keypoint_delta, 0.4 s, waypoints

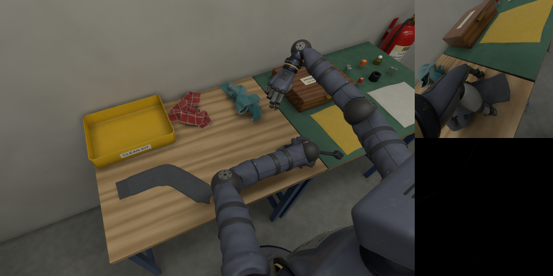R 264 683 656, -16 97 -21, -59 -26 -77, 10, tips 15 35 124, 23 59 125, 6 59 125, -10 40 66, -22 39 60. L 392 859 531, 11 99 2, -23 5 -97, 91, tips 15 6 124, 23 -99 126, 6 -102 126, -10 -40 66, -21 -39 60. Base. Camera 875, -1 81 59, 100 1 0

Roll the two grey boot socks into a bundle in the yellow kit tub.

R500500500497499497503501503t500500500i500500500m500500500r499500500l500499500 L500500500503499512497500488t500491500i501497499m500508500r500500500l500500500 B500500500
